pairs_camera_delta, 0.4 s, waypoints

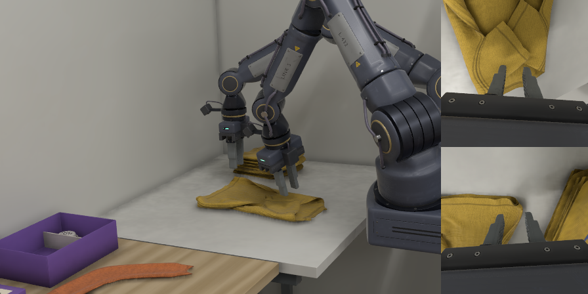R 44 41 2022, 5 97 24, 41 -24 88, 34. L 166 98 1789, 25 87 43, 74 -46 50, 27. Base. Camera 1362, -5 -97 -23

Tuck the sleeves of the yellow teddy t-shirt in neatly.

R: position x=+5 y=-4 z=-3 rotation rx=+0.8 ry=+17.1 rz=+4.0 | L: position x=-12 y=-7 z=+12 rotation rx=-6.1 ry=-15.9 rz=-5.6 grip=+3
